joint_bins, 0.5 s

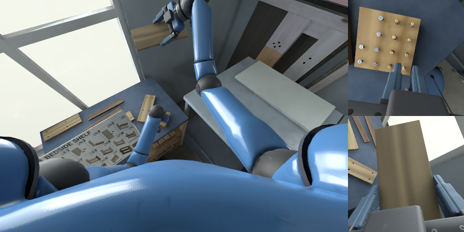R joints -10 64 73 42 -104 -89, 712 40 1371, 25 71 -66, 76 28 59, 90. L joints -24 1 111 -1 -96 3, 456 55 938, 25 -9 -96, -35 -94 0, 18. Torso joints 770. Base. Head -2 62. Camera 95 -2 1677, 47 -2 -88, -4 -100 0

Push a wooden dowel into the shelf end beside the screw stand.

128 128 128 128 128 128 216 130 125 112 131 146 127 48 128 128 128 128 128 128
